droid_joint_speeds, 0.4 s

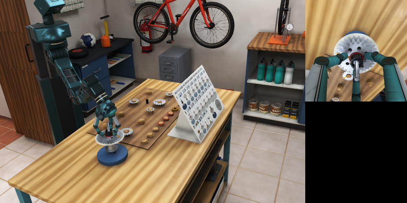R joints 1 59 71 15 -92 161, 680 17 147, 1 -1 -100, -92 -40 0, 50, tips 0 -33 153, 30 17 153, -29 17 152. Torso joints 590. Base. Camera 1764 -381 849, -77 46 -45, 54 84 -7

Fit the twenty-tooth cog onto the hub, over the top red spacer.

[-0.01, 0.31, -0.06, 0.03, -0.24, 0.07, 0.37, 0.000, -0.044, 0.000, 0.038, 0.023, -0.002, -0.038, 0.022, 0.000, 0.000, 0.000, 0.000, 0.000]
